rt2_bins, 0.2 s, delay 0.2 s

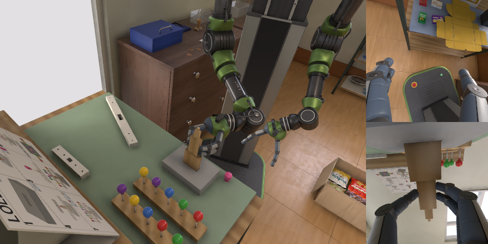R 527 -153 912, 92 -38 -5, 38 92 -1, 30, tips 0 -24 144, 12 23 146, -12 23 146. L 255 83 705, 44 -33 -83, -38 -91 16, 126, tips 0 75 145, 12 -74 147, -12 -74 147. Base. Camera 1063 -89 1455, -74 -16 -65, -29 95 10

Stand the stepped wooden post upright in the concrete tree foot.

0 128 128 124 128 128 128 224 128 127 129 128 127 128 128 127 128 128 128 128 128 128 128 0 128 128 128 128 128 128 128 128 128 128 128 128
